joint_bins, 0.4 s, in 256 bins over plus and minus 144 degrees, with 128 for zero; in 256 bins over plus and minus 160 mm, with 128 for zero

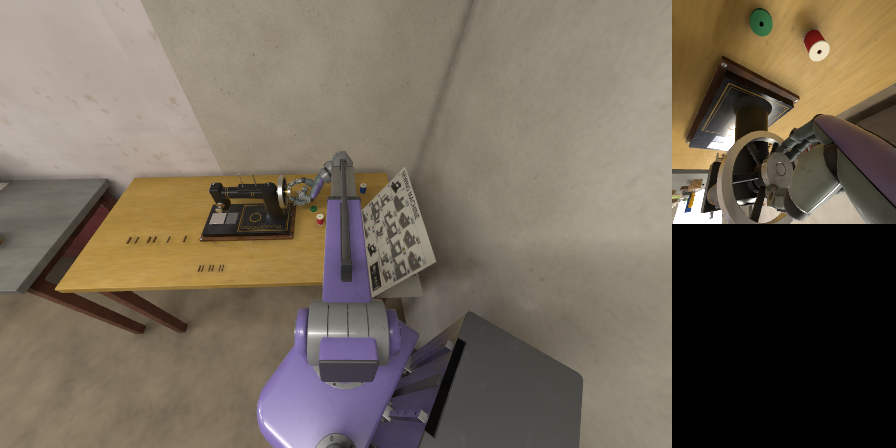R joints 55 80 171 56 -109 105, 540 -358 989, 76 65 4, -32 43 -84, 38, tips 14 21 122, 24 73 123, 6 74 123, -8 29 65, -17 31 57. Torso joints 697. Base. Head -55 52. Camera -1 108 1670, 35 -50 -79, -82 -58 0

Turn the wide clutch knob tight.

128 128 134 129 126 131 66 127 118 131 128 134 129 128 132 129 128 128 128 128 128 128 128 128 128 128 128 128
